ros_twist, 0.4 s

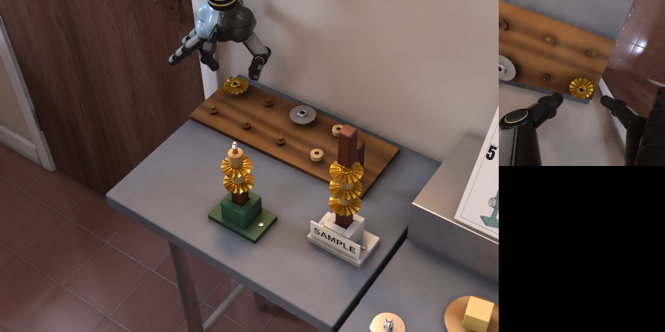R 778 9 940, 9 4 -99, -35 94 1, 67, tips 0 -46 176, 30 125 157, 0 44 178, -30 123 158. Camera -74 -903 1952, 48 50 -73, 68 -73 -6

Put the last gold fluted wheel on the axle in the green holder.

twist: {linear: {x: 0.003, y: -0.004, z: -0.062}, angular: {x: -0.02, y: -0.01, z: 0.00}}
gripper: {position: 0.068}
thumb: {thumb_x: 0.000, thumb_y: 0.000, thumb_z: 0.000}
index: {index_x: 0.000, index_y: 0.000, index_z: 0.000}
middle: {middle_x: 0.000, middle_y: 0.000, middle_z: 0.000}
ring: {ring_x: 0.000, ring_y: 0.000, ring_z: 0.000}
